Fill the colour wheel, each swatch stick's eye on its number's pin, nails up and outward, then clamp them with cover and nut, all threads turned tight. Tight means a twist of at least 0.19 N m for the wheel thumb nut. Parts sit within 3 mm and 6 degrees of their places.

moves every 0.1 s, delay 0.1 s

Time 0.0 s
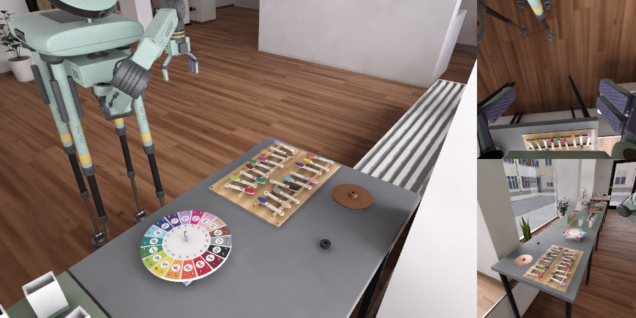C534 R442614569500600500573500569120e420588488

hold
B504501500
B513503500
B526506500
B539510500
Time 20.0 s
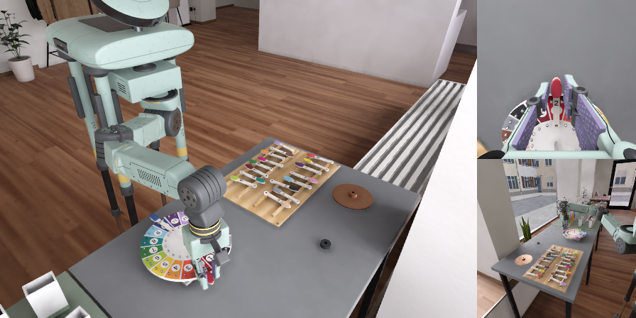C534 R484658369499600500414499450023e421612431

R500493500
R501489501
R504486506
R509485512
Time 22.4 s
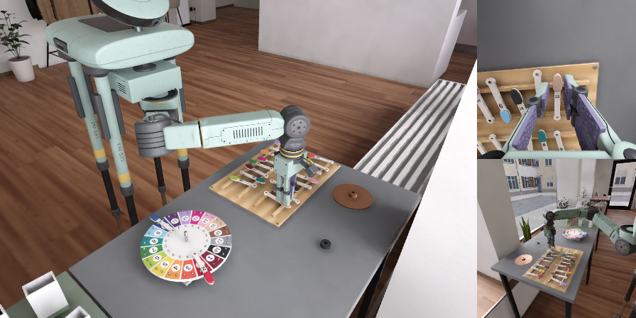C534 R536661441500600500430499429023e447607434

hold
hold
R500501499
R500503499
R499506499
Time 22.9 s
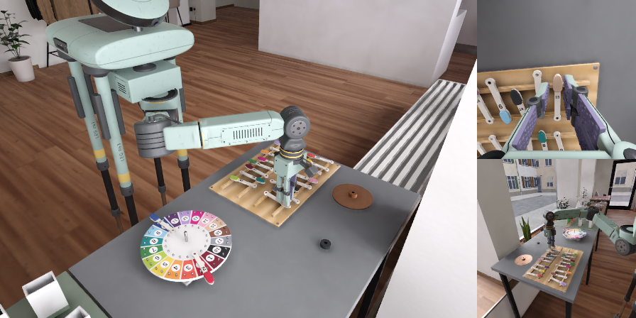C534 R536661441500600500430500429023e447607434

R499507499
R499508499
R500508499
R500506499
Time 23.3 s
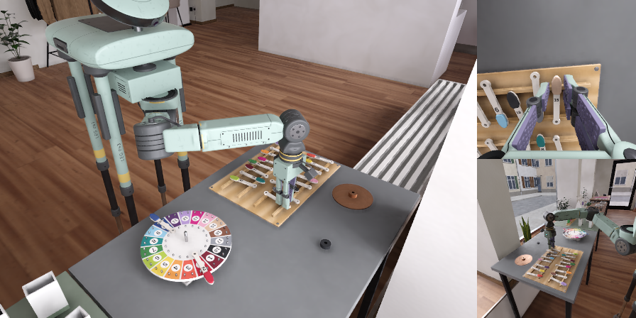C534 R536664440500600500430500429023e446608433

R500504500
hold
hold
R500500500501500499490
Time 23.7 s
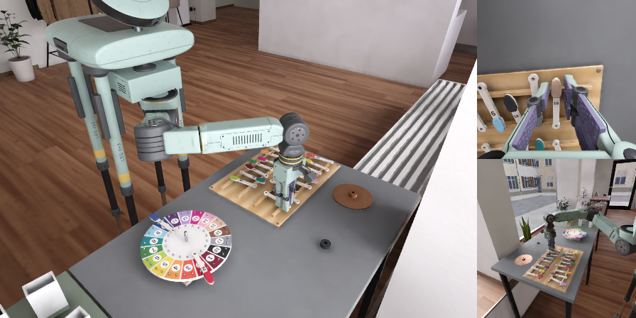C534 R536666440500600500430500429023e446609433

hold
R500500500500500500500
hold
hold
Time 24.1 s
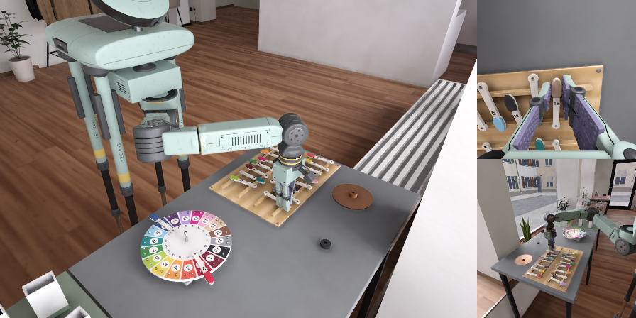C534 R536666440501600500429501429017e446609433

hold
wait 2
R500498500
R500496500
R499492500
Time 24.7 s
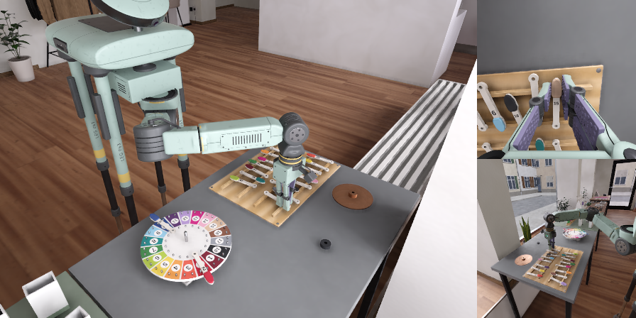C534 R536665440500600500430500429016e446609433

R498489499500499500500
R493486496500497500500
R488484493500493500500
R479484490500486500500
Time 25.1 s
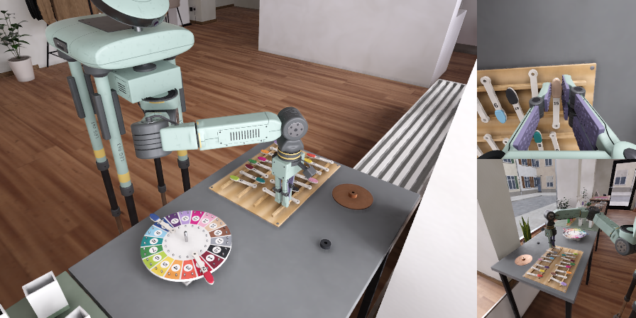C534 R534661439500600500432500427016e445607433

R472485487500479500500
R469487485500471500500
R468489484500466501500
R468491484500461501500
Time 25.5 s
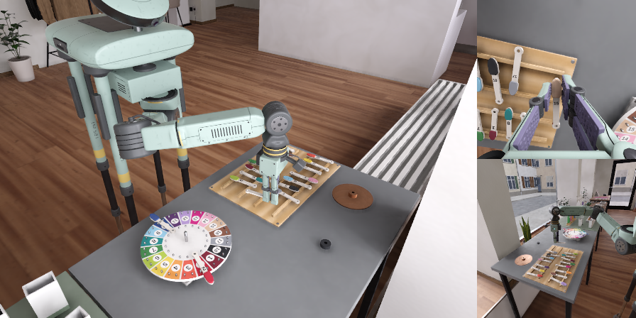C534 R523655434501600500459500409016e435607432

R468491484500459501500
R469492484500457501500
R469492485500458500500e473500503
R468495484500461500500e471499504
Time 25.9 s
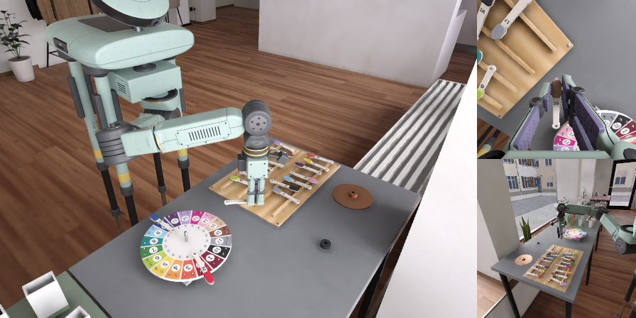C534 R510651427500600500516500401016e423610431

R468497484500466500500e472502504
R470503485500473501500e473498506
R472507486500479501500e474496508
R479508490500488501500
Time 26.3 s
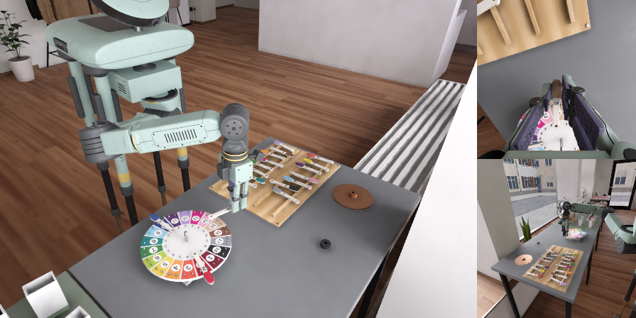C534 R497651421500600500557500418016e411610433

R485510493500493500500
R493508496
R497505498
hold
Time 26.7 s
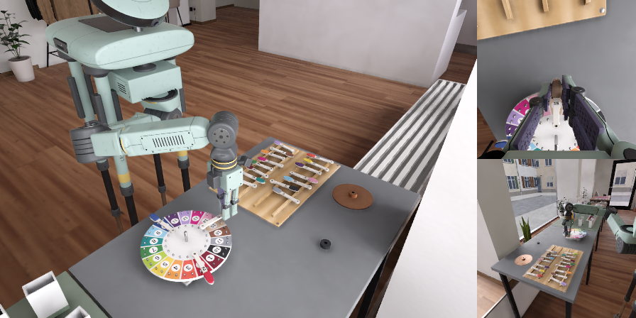C534 R492654418500600500565500424016e405612435

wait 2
R500501500
R500502500
R501504501500499500500
R501506501
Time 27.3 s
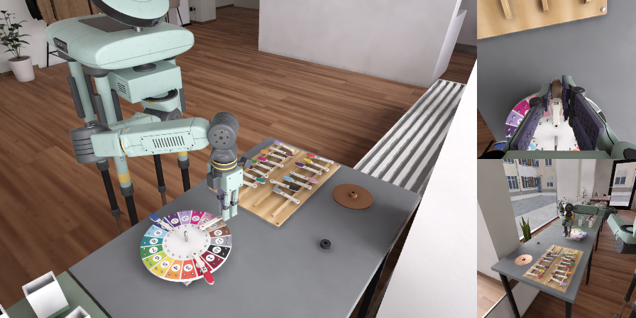C534 R492655418500600500565500424016e405612435

R501507501
R500506500
R500504500
R500503500500500500510
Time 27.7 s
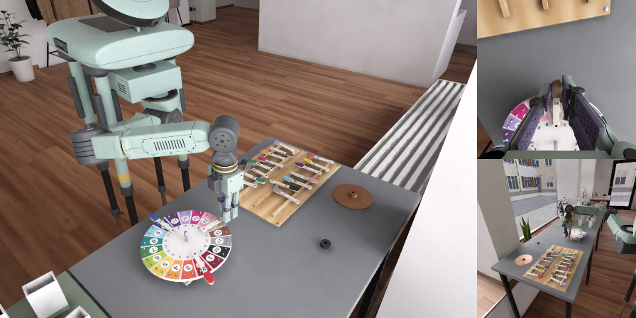C534 R492657418500600500565500424017e405613434

R500502500500500500506
hold
hold
hold
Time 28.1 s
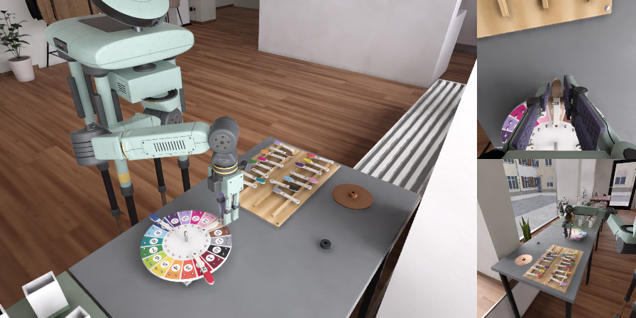C534 R492658418500600500565500424023e405613434

hold
R500499500
R500497500
R500493500
R500490501
R501487506500502500500
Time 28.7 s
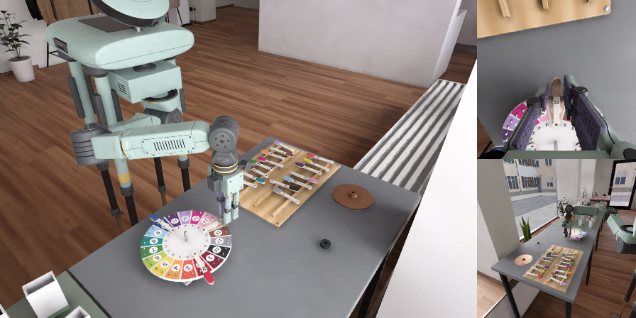C534 R492657418500600500565500424023e405613435

R501485512500504500500
R502486521500509500500
R502489530500515500500
R503495537500523500500
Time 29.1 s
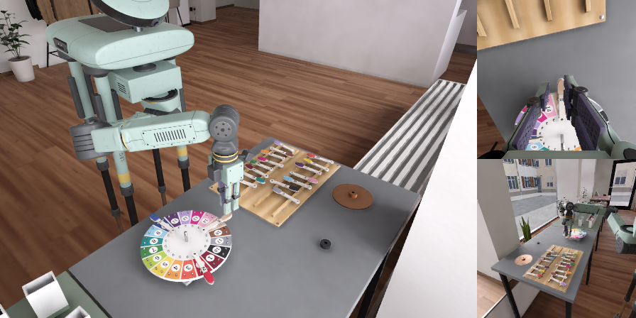C534 R493651423500600500560500420023e405609436

R503499542500529500500
R503504545501535500500
R503508545501538500500e503492502
R503510546501541500500e506500498
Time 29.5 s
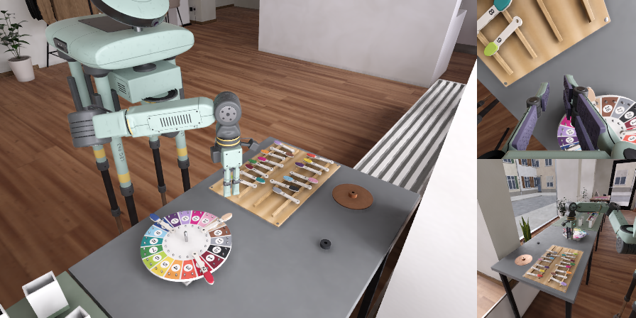C534 R494650440500600499526499403023e404602439

R504510546501540500500e510506494
R504510545501536500500e513507493
R504510544501531500500e515504494
R503512538500524500500e514502495
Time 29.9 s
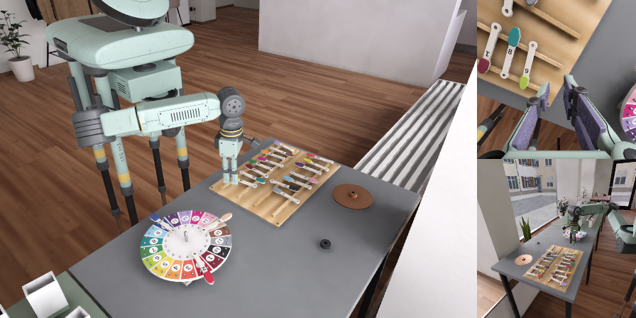C534 R495654458500600500472500404023e408602437

R502512532500516500500e515507493
R502511523501509500500e513509493
R501509514501505500500e508506496
R501507507
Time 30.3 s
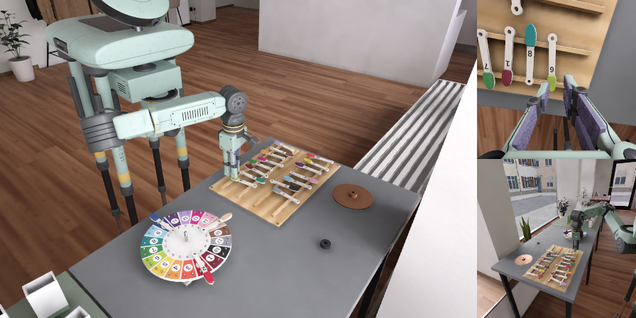C534 R496659472500600500449499414023e414604435

R500505503
hold
hold
hold
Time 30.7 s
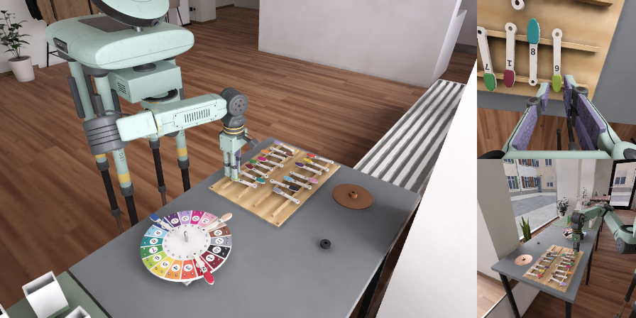C534 R496661474500600500447500415023e415605434

R500501499
R500503499
R501506500
R501507500
R500508500500500499500
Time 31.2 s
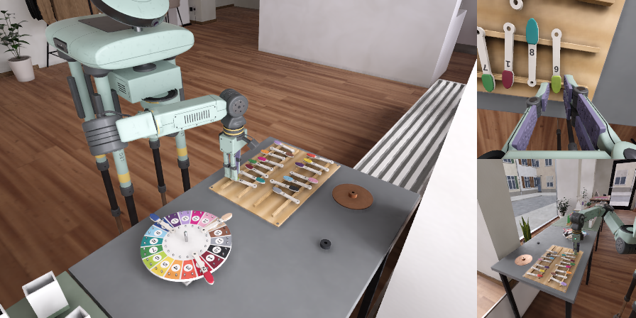C534 R496662473500600500447500415023e415606434

R500507499
R500506499
R500504500
hold
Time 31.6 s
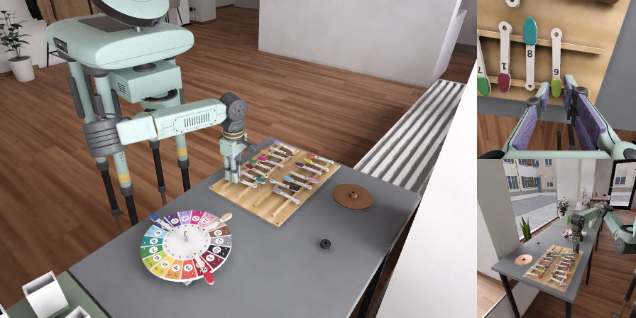C534 R496665473501600500447500415023e415607434

hold
R500500500500500500489
hold
hold
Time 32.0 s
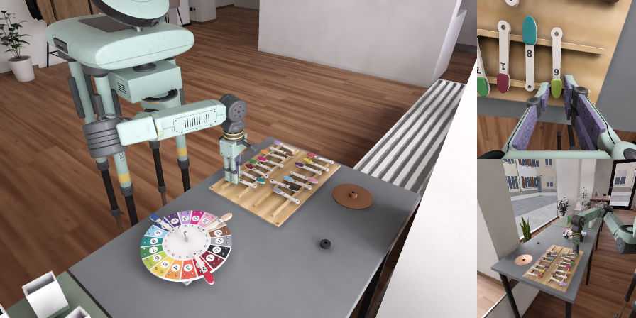C534 R496666473501600500447500415021e415607434

hold
hold
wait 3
R500498500
R500496500
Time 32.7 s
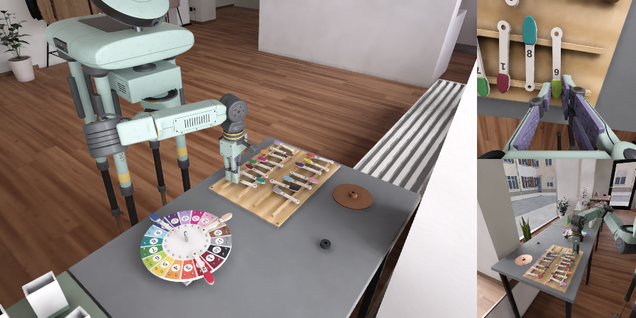C534 R496666473501600500447500415016e415607434

R500492500
R499488499
R497482495500499500500
R494478489500498500500
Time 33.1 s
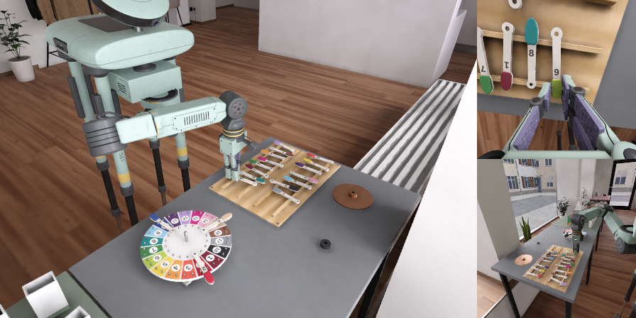C534 R496663473501600500447500415016e414606434

R489475480500495500500
R484475471500492501500
R478478461500487501500
R473482452500483501500e466512507
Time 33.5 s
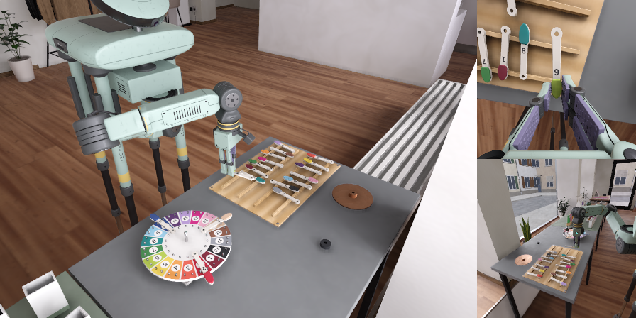C534 R492653466501600500453501412016e407606436

R470488445499479500500e461504514
R467491440499476500500e461499518
R466494439499475501500e466495519
R465494438499474501500e473497516
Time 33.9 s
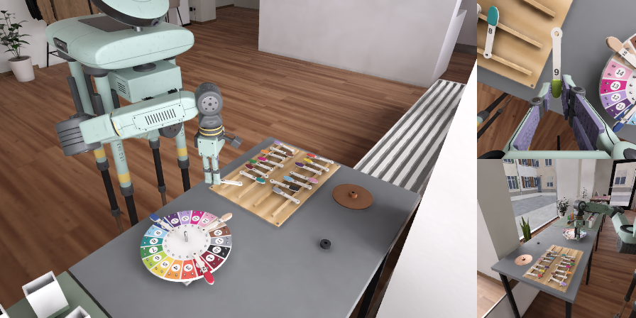C534 R478647441501600501484501401016e389609443

R465494438499474501500e479494515
R465494437499474500500e485497511
R466494438499474500500e491494509
R466493438499474500500e497498503
